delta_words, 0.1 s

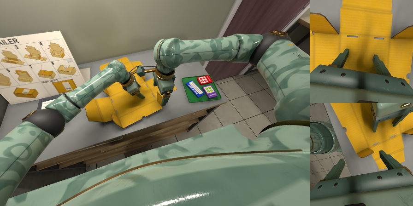R 21 423 277, -10 99 -3, -30 0 95, 104. L -85 528 359, 36 92 13, 34 0 -94, 72. Base. Camera 546, 0 88 47, 100 0 0

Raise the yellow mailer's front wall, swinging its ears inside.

R away 1 L left 1 down 6 near 8 tipnear 1 cw 3 tipleft 1 B500500500
